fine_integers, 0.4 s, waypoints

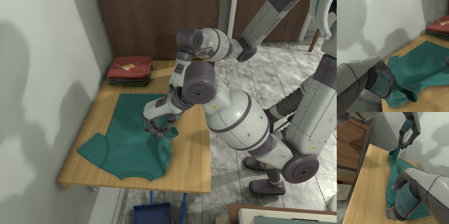R 540 96 820, -1 0 -100, 43 90 -1, 58, tips 21 18 153, 30 97 154, 6 97 154. L 575 359 916, 1 0 -100, -100 -4 -1, 0, tips 21 -53 151, 30 -70 155, 6 -62 151. Base. Camera 448 810 1491, 15 -67 -72, -99 -14 -7
53972,9645,82027,-6893,-30608,94,5835,2106,1839,15306,2958,9728,15432,578,9700,15412,57534,35856,91556,-22607,21696,-35,0,2097,-5275,15136,2953,-6985,15480,573,-6155,15108,0,0,0

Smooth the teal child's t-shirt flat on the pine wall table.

56512,6338,81997,-7827,-30405,-27,5857,2107,1852,15307,2959,9707,15430,577,9690,15414,61600,32204,91654,-21920,22379,-135,0,2437,-7378,14236,2895,-5116,14719,582,-6067,15068,-1760,-154,539
